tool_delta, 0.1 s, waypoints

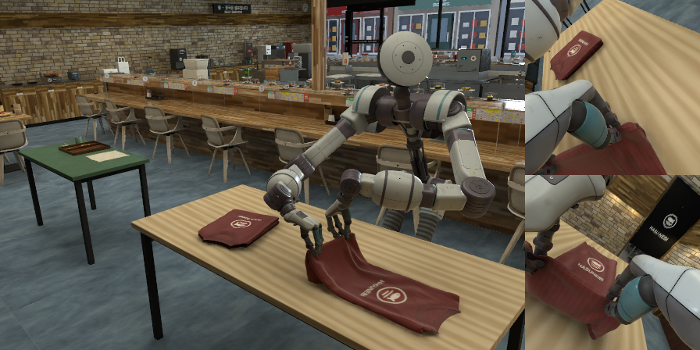R 170 788 1516, 19 96 -20, 66 -27 -70, 0, tips 22 46 153, 30 68 155, 6 66 154. L 298 789 1642, 20 96 -19, 67 -27 -70, 0, tips 22 -42 154, 31 -63 155, 7 -62 155. Base. Camera 909, -1 30 95, 100 4 0

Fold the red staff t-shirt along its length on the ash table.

R500484496503501500499t504536483i499474487m501488494 L500484495503500500499t505458482i497526487m500512493 B500500500
